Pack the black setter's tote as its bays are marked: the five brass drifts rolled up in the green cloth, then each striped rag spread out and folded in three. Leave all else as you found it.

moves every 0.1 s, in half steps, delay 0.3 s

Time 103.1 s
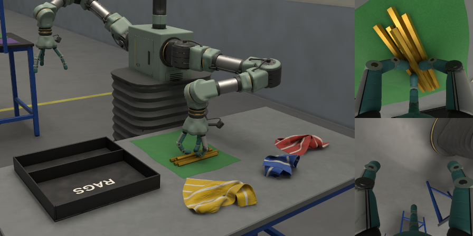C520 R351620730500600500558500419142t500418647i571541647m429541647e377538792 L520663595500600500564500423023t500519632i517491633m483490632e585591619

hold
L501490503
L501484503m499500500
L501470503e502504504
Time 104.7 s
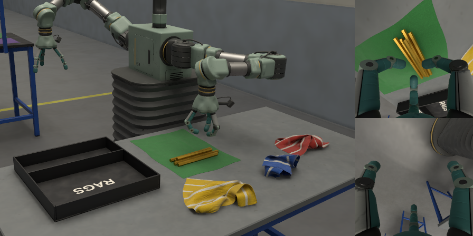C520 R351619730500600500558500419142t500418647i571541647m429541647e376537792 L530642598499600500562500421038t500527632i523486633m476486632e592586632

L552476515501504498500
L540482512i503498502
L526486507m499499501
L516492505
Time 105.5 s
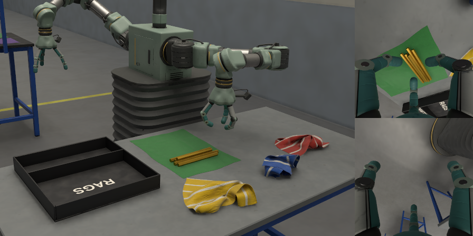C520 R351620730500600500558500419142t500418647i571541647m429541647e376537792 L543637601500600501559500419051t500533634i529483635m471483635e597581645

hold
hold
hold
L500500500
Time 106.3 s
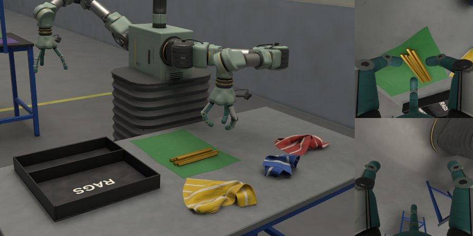C520 R351620730500600500558500419142t500418647i571541647m429541647e376537792 L543637601500600501559500419052t500534635i529483635m471483635e597581646

hold
hold
hold
hold
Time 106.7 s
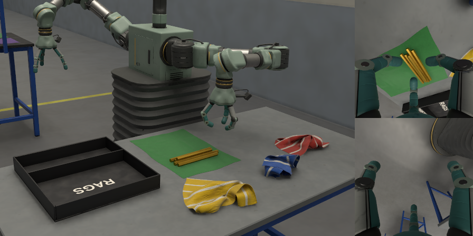C520 R351620730500600500558500419142t500418647i571541647m429541647e376537792 L543637601500600501559500419052t500534635i529483635m471483635e597581645

L500498500
B500500501
L498498499 B500499503
L497498498497502501500 B501499503
L494498498 B501499503
L492498497 B500500504
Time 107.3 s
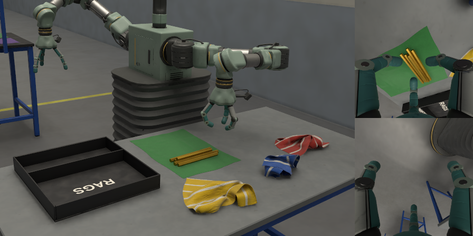C520 R351620730500600500558500419142t500418647i571541647m429541647e376537792 L543637601500600501559500420052t500534635i529483635m471483635e597581645

L495498497500502500500 B500499505
L495498497500504500500 B501499505
L493496496 B501499506
L490496493500504500500 B501499506
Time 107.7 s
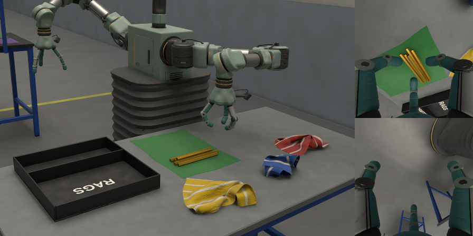C520 R350620729501600500559500420142t500418647i571541647m429541647e375537791 L543637601500600500560500420052t500534635i529483635m471483635e597582646

L491498492 B501499507
L488498492500504500500 B501498508
L488498492500504500500 B501498508
L487498491500504500500 B501498508
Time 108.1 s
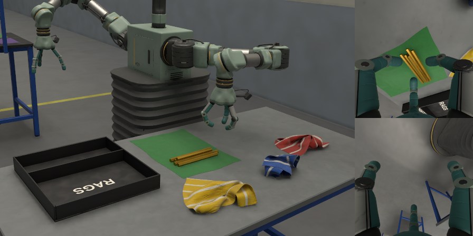C520 R349620727500600500561500421142t500418647i571541647m429541647e373537789 L543637601500600500559500420052t500534635i529483635m471483635e597581646

L487498491500506500500e494508477 B501499509
L486498489 B501498510
L486498489500506500500 B501498511
L484498487500506500500 B501498511
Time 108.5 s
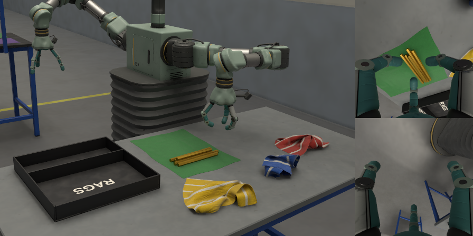C520 R349620724500600500563500422142t500418647i571541647m429541647e371537786 L543637601500600500560500420052t500534635i529483635m471483635e597581646

L482496488500506500500 B502498512
L483498486500506500500 B502497512
L478498486500506500500 B501497513
L478498486500506500500 B501498513
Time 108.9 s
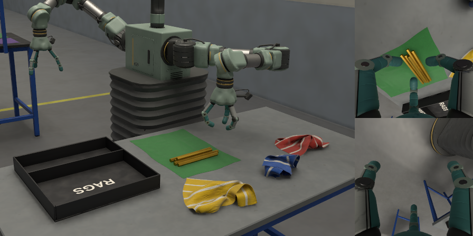C520 R348620719500600500566500424142t500418647i571541647m429541647e367537782 L544637601500600500560500420052t500534635i529483635m471483635e598582646

L480496487499508502500 B502498514
L479498484499508502500 B502497514
L478498483500508500500 B502497515
L476498482500508500500 B502497515
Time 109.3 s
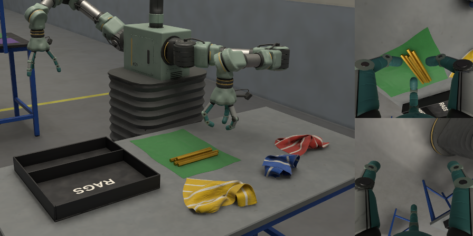C520 R347620715500600500568500427142t500418647i571541647m429541647e365537779 L544637601500600500560500420052t500534635i529483635m471483635e598582646

L476496482500508500500 B502497516
L474498481500508500500 B502497516
L474498481500508500500 B502497517
L474498481500508500500 B502497517
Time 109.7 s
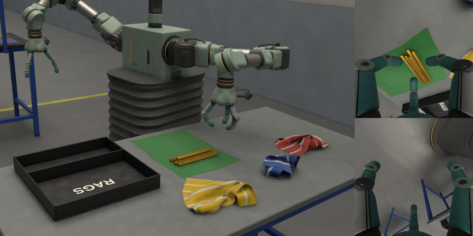C520 R346620709500600500571500430142t500418647i571541647m429541647e361537774 L544637601500600500560500420052t500534635i529483635m471483635e598582646

L473498480500510500500 B502496518
L471496479497510501500 B502496518
L470496480497510501500 B502496519
L471496479500510500500 B503497519
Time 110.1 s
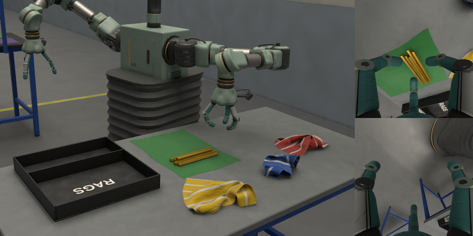C520 R345620702500600500575500434142t500418647i571541647m429541647e357537768 L544637601500600501560500420052t500534635i529483635m471483635e598582647

L469498478500510500500e482510455 B503497520
L469498475500510500500 B503496520
L468498477500510500500 B502496520
L466498478500510500500 B502496520
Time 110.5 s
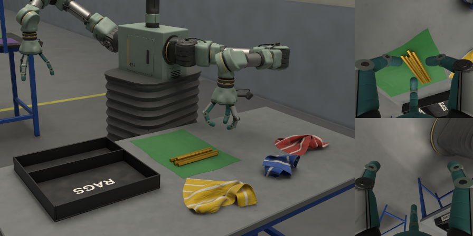C520 R344620695500600500579500438142t500418647i571541647m429541647e352537762 L545637602500600500560500420052t500534635i529483635m471483635e598582648

L466498478500510500500 B503496521
L466498475500512500500 B503496522
L465498473500512500500 B503496522
L465498473499512502500 B503496522
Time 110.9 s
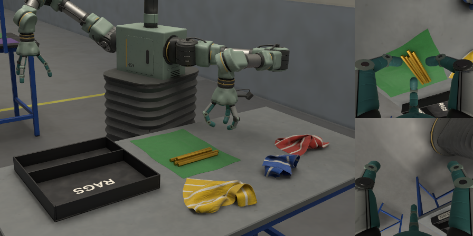C520 R344619686500600500583500444142t500418647i571541647m429541647e347537752 L545637602500600500561500421052t500534635i529483635m471483635e597583648

L466496475499512502500 B503495522
L464496474498512499500 B502495522
L461496475498512499500 B502496523
L463496473500512500500 B503496523
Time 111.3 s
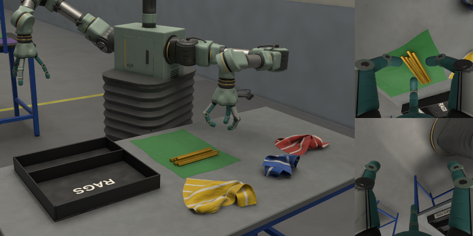C520 R345620677500600500586500449142t500418647i571541647m429541647e343537744 L545637602500600500561500420052t500534635i529483635m471483635e597584649

L464498472500512500500 B503495524
L462500470500512500500 B503495524
L461498472500512500500 B503496524
L461496472499512502500 B503496524
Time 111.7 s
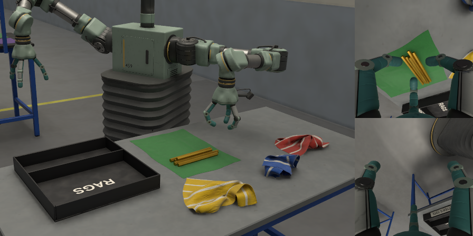C520 R346619669500600500590500455142t500418647i571541647m429541647e340537735 L545637602500600500561500420052t500534635i529483635m471483635e596585650

L461498472499512502500 B503495524
L461498472500512500500 B503495525
L459498471500514500500 B503495525
L459496471500514500500 B503495525
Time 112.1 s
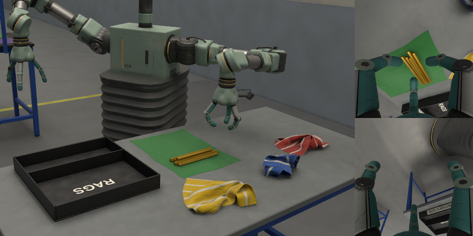C520 R348620660500600500592500461142t500418647i571541647m429541647e338537727 L546637602500600500561500421052t500534635i529483635m471483635e596586651

L460496469500514500500 B504495525
L457498470498512499500 B504495525
L459498468498512499500 B503495525
L459498468498512499500 B503496525
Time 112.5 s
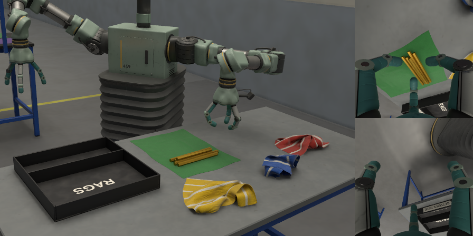C520 R351620650500600500595500469142t500418647i571541647m429541647e335537715 L546637602500600500561501421052t500534635i529483635m471483635e594587653

L459496471500514500500 B503496526
L459498471499514502500 B503495526
L459498468499514502500 B503495526
L457498470500514500500 B504495526
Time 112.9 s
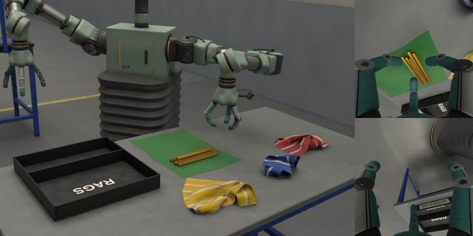C520 R353620642500600500597500476142t500418647i571541647m429541647e333537707 L546637602500600500561500421052t500534635i529483635m471483635e593588654

L459496468500514500500e471498453 B504495526
L459498468500514500500e471494453 B503495526
L459496468500512500500e469494452 B503495525
L459498471500512500500e468502450 B503495525
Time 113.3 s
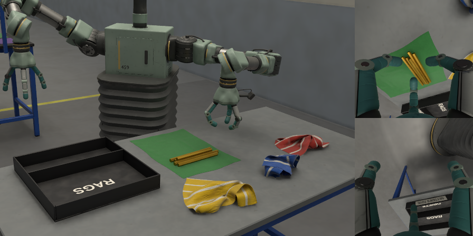C520 R358620633500600500599500483142t500418647i571541647m429541647e333537696 L546637602500600500561500421052t500534635i529483635m471483635e592589655

L457496470500512500500e468504450 B503495526
L457498470500514500500e468502450 B503495526
L459498468497514501500 B503495526
L459498468497514501500 B503495526
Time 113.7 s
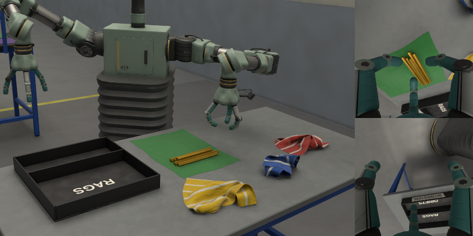C520 R362620624500600500600500491142t500418647i571541647m429541647e332537685 L547637603500600501562500421052t500534635i529483635m471483635e590589657

L459496468497514501500 B503495525
L457496470500514500500 B504495525
L457496470500514500500 B504495525
L460498469500512500500 B503495525
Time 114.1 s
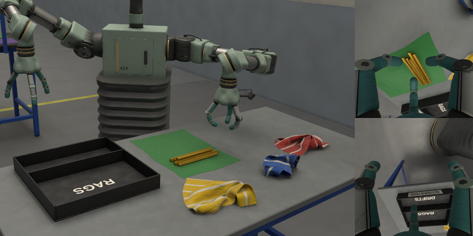C520 R368620615500600500600500499142t500418647i571541647m429541647e333537674 L547637603500600500562500421052t500534635i529483635m471483635e588589659

L460498469500512500500 B503495525
L461498472500512500500 B503496525
L459496471500512500500 B503496525
L462498470500514500500 B503495525
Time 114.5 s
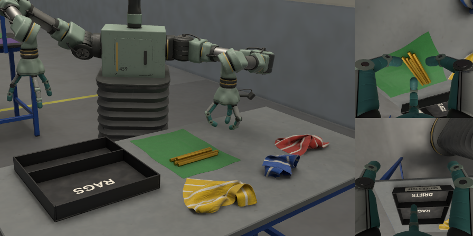C520 R374620607500600501600500506142t500418647i571541647m429541647e335537664 L547637603500600500562500421052t500534635i529483635m471483635e586589661

L462498470500514500500 B503495524
L460498469498514499500 B503495524
L459496471498512499500 B503496524
L463496473500512500500 B503496524
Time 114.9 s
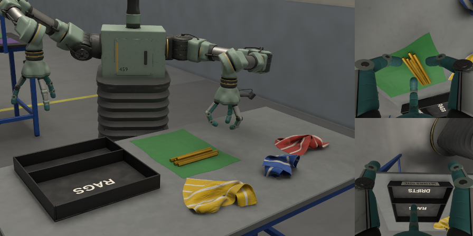C520 R381620600500600500599500515142t500418647i571541647m429541647e338537651 L547637603500600500562500421052t500534635i529483635m471483635e583588663

L464498472499512502500 B503496523
L465498473499512502500 B503495523
L464498472500512500500 B503495523
L463498473500512500500 B503495522
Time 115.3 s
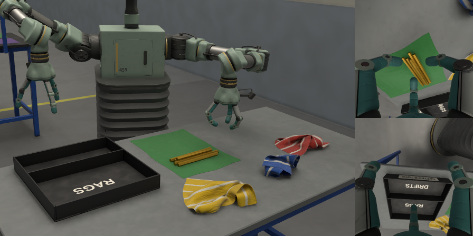C520 R387620594500600500598500521142t500418647i571541647m429541647e340537644 L547637603500600500562500421052t500534635i529483635m471483635e581588664

L463498473500512500500 B503496522
L464498474500510500500 B503496522
L467498474498510499500 B502496522
L469498475498510499500 B502496521
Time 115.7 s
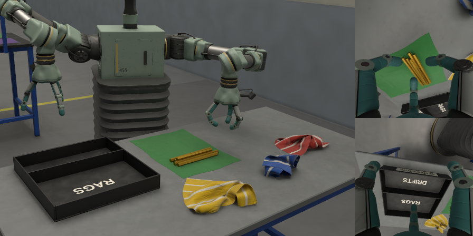C520 R393620588500600500596500528142t500418647i571541647m429541647e344537634 L547637603500600500562500421052t500534635i529483635m471483635e579588665

L466496475498512499500 B503496520
L468496477500512500500 B503496520
L467498474499510502500 B502496520
L468498477499510502500 B502496520
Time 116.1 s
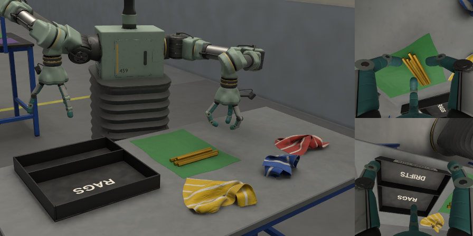C520 R400620583500600500594500534142t500418647i571541647m429541647e348537626 L548637603500600500562500422052t500534635i529483635m471483635e577587667

L468496479499510502500 B503497519
L471496479500510500500 B503497519
L472498477500510500500 B502496518
L473498480500510500500 B502496518
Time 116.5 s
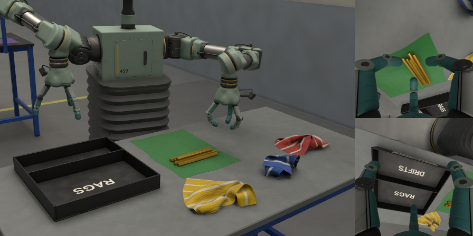C520 R407620579500600500592500539142t500418647i571541647m429541647e352537619 L547637603500600500562500422052t500534635i529483635m471483635e575587668

L470498480500510500500 B502497517
L471496481500508500500 B502497517
L474498481500508500500 B502497517
L476498482500508500500 B502497516
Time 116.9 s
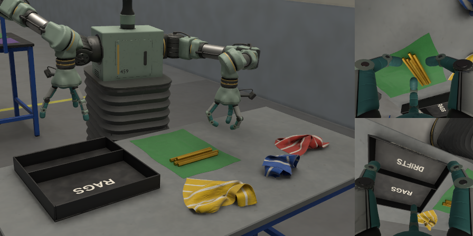C520 R414620575500600500589500545142t500418647i571541647m429541647e357537611 L548637603500600500562500422052t500534635i529483635m471483635e572586669

L476498482500508500500 B502497515
L476498482500508500500 B502497515
L478498483498508499500 B502497515
L478498483498508499500 B502497514
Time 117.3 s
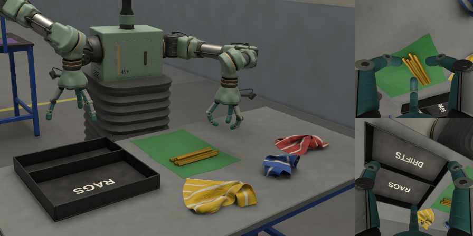C520 R419620573500600500587500549142t500418647i571541647m429541647e361537605 L548637603500600501562500422052t500534635i529483635m471483635e570586670

L478498486498508499500 B502497513
L478496486499506502500 B501498513
L480498487499506502500 B501498512
L482496488499506502500 B501498512
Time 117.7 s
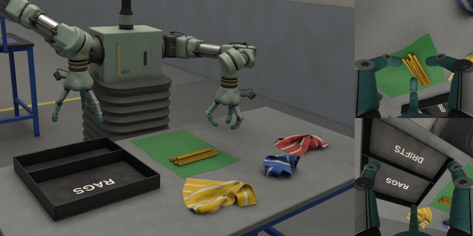C520 R424620570500600500585500553142t500418647i571541647m429541647e364537600 L548637603500600500562500422052t500534635i529483635m471483635e568585670

L482498488500506500500 B502498511
L483498489500506500500 B502498511
L486498489 B501498510
L485498490500504500500 B501498510
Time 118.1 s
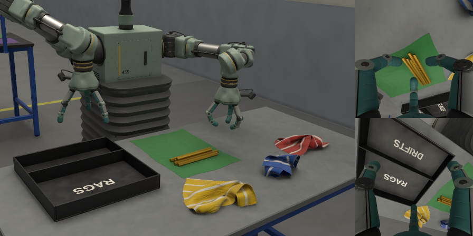C520 R428620569500600500583500556142t500418647i571541647m429541647e367537598 L548637603500600500562500422052t500534635i529483635m471483635e567585671

L484496492500506500500 B501498509
L485496493 B501498508
L488498492500504500500 B501499507
L490498493500504500500 B501499507
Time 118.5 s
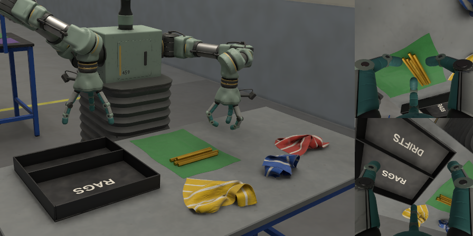C520 R432620568500600500581500558142t500418647i571541647m429541647e370537594 L548637603500600500562500422052t500534635i529483635m471483635e566585671

L492498495 B501499507
L492498495498504499500 B501498506
L491496496 B501499505
L491498496 B500499505
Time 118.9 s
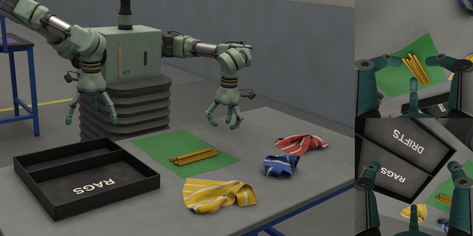C520 R435620567500600500580500560142t500418647i571541647m429541647e372537592 L548637603500600500562500422052t500534635i529483635m471483635e565585671

L492498497500502500500 B500499504
L496498499 B500499504
L496498499
L497498501 B500500502
